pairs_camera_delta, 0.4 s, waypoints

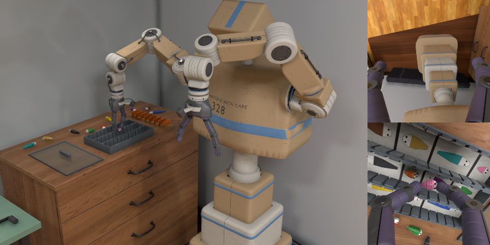R -296 22 2027, 1 92 38, -38 36 -85, 22, tips 0 -19 146, 0 19 147. L 43 66 1322, 1 93 38, -76 -24 61, 126, tips 0 75 146, 0 -74 147. Base. Camera 856, 0 -93 -38

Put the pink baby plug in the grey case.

R: position x=-13 y=+35 z=-69 rotation rx=-0.2 ry=+14.6 rz=+6.1 grip=-15 thumb thumb_x=+0 thumb_y=+3 thumb_z=-1 index index_x=+0 index_y=-4 index_z=-1 | L: position x=+0 y=-1 z=+1 rotation rx=+0.0 ry=+0.0 rz=+0.1 | base forward=+0 left=+0 turn_left=+0.0
